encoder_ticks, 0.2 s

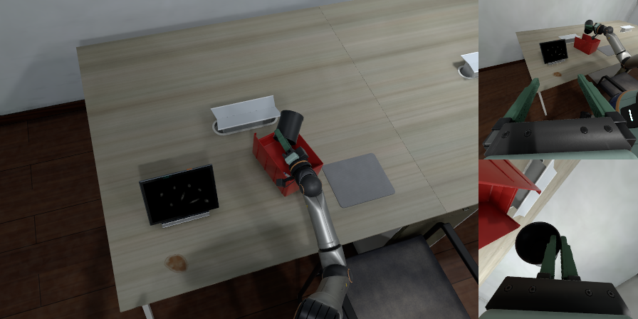R joints -12 42 57 95 -143 36 -126, 371 -768 235, 74 -66 -12, 47 39 79, 8. L joints 50 40 -15 131 -87 76 8, 373 63 348, 29 -87 -40, -92 -36 12, 80. Torso joints 265. Camera 176 49 1372, 20 -49 -85, -89 -46 6
1907,2524,2701,3127,417,2462,613,8,2618,2507,1877,3543,1061,2918,2142,80,265

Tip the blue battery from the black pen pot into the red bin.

1915,2528,2719,3203,441,2599,691,0,2616,2507,1877,3543,1061,2917,2141,80,266
